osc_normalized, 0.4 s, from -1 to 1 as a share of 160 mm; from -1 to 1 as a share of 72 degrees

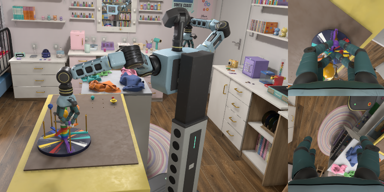R 354 -442 371, 0 0 -100, 0 100 0, 112, tips 19 -66 131, 19 66 131, -19 66 131, -19 -66 131. L 59 701 194, 0 0 -100, 2 100 0, 10, tips 19 13 131, 19 -13 130, -19 -7 131, -19 4 131. Base. Camera -1008 1180 766, 70 -62 -36, -65 -76 5

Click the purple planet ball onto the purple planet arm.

[0.000, 0.000, 0.000, 0.000, 0.000, 0.000, -1.00, 0.000, 0.000, 0.000, 0.000, 0.000, 0.000, 0.000, 0.000, 0.000, 0.000, 0.000, 0.000, -0.003, 0.001, -0.039, 0.000, 0.000, 0.000, 1.00, 0.000, 0.000, 0.000, 0.000, 0.000, 0.000, 0.000, 0.000, 0.000, 0.000, 0.000, 0.000, 0.000, 0.000, 0.000]
